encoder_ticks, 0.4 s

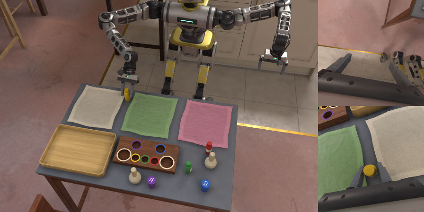R joints 97 51 -107 104 -121 59 -115, 559 -228 47, 58 0 -82, 0 -100 0, 39. L joints 54 114 -50 113 105 -90 3, 259 502 132, 0 0 -100, 0 -100 0, 110. Torso joints 307. Base. Camera 1564 294 1300, -60 -20 -77, -28 96 -3
3148,2623,834,3233,670,2720,743,39,2659,3347,1479,3329,3245,1022,2087,110,307,0,0,2048

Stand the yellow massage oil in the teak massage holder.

3147,2623,834,3233,670,2720,743,31,2659,3347,1479,3329,3245,1022,2087,110,307,0,0,2048
